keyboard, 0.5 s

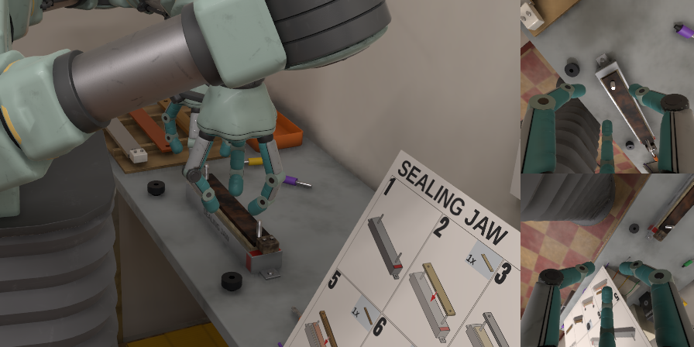R -10 489 925, 0 100 0, 88 0 48, 41, tips 0 -29 146, 25 14 146, -25 14 147. L -73 591 1265, 0 100 0, 90 0 44, 72, tips 0 44 147, 38 -22 146, -38 -22 147. Base. Camera 688, 2 44 90, 100 -4 0

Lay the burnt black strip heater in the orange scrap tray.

R> s1 x1 L> d35 s76
